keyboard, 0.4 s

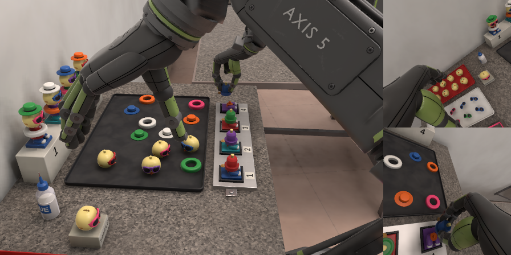R 97 447 921, 0 100 -1, -76 0 64, 16, tips 15 30 124, 24 60 126, 6 62 125, -10 42 56, -22 42 51. L -74 228 352, 0 100 0, 100 0 -8, 96, tips 15 12 123, 21 -106 124, 4 -106 125, -13 -107 122, -28 -104 102. Base. Camera 530, 0 54 84, 100 0 0

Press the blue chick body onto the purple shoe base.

R> d9 s2 e4 x15
